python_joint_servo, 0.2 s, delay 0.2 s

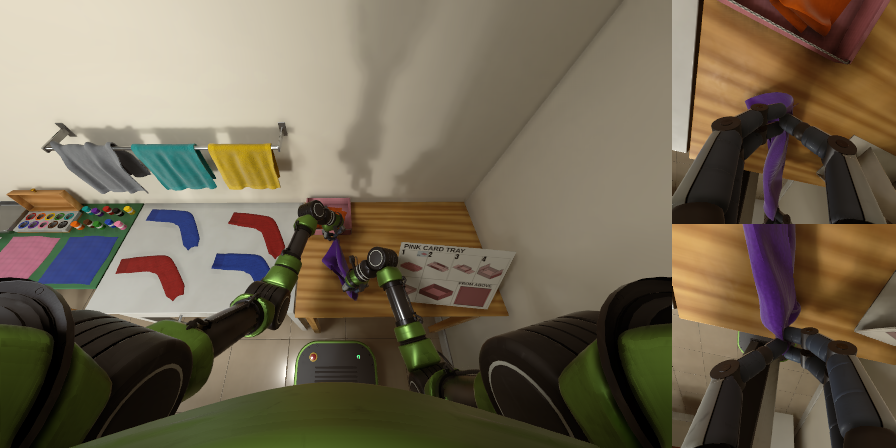R joints -14 -10 102 42 -95 88, 361 -71 149, -2 4 -100, 32 -95 -4, 0, tips 0 -5 141, 12 7 145, -12 6 144. L joints -16 19 68 39 -65 114, 592 6 156, 2 -6 -100, 31 -95 6, 0, tips 0 4 141, 12 -6 144, -12 -7 144. Torso joints 808. Base. Head 0 57. Camera 103 -1 1020, 54 0 -84, 0 -100 0
right.servo_j([-0.240, -0.179, 1.789, 0.739, -1.655, 1.536])
right.gripper.move(0.000)
right.move_thumb(0.000, -0.005, 0.141)
right.move_index(0.012, 0.007, 0.145)
right.move_middle(-0.012, 0.006, 0.144)
left.servo_j([-0.273, 0.338, 1.189, 0.676, -1.136, 1.992])
left.gripper.move(0.000)
left.move_thumb(0.000, 0.004, 0.141)
left.move_index(0.012, -0.006, 0.144)
left.move_middle(-0.012, -0.007, 0.144)
torso.move(0.808)
base.move(0.000, 0.000, 0.000)
head.move(-0.001, 1.002)

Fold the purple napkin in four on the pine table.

right.servo_j([-0.300, -0.174, 1.864, 0.778, -1.637, 1.671])
right.move_thumb(0.000, 0.006, 0.135)
right.move_index(0.012, -0.003, 0.140)
right.move_middle(-0.012, -0.004, 0.139)
left.servo_j([-0.225, 0.311, 1.294, 0.714, -1.228, 1.945])
left.move_thumb(0.000, -0.007, 0.135)
left.move_index(0.012, 0.004, 0.139)
left.move_middle(-0.012, 0.004, 0.139)
